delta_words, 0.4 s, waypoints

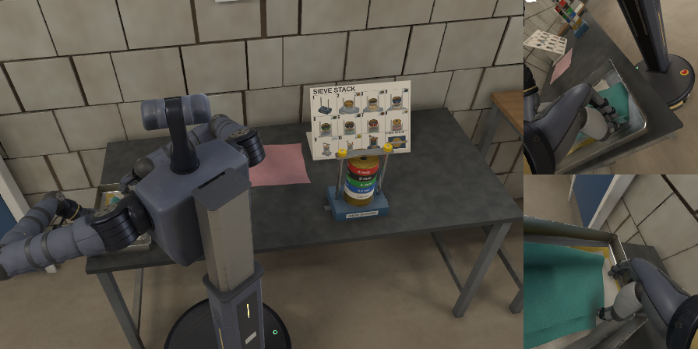R -541 1303 1256, 1 100 -1, -82 1 57, 68, tips 15 5 124, 23 88 125, 7 89 125, -10 40 66, -21 39 60. L -603 1284 1039, 2 100 1, -99 2 -14, 0, tips 15 -28 123, 20 -44 123, 5 -42 123, -10 -43 56, -22 -42 51. Base. Camera 1324, -2 69 72, 100 3 0

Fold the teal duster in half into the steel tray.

R up 19 tipaway 0 open 2t500499500i500501500m500501500r500500500l501500500 L right 0t502481494i499508496m499506496r500500500l500500500 B500500500
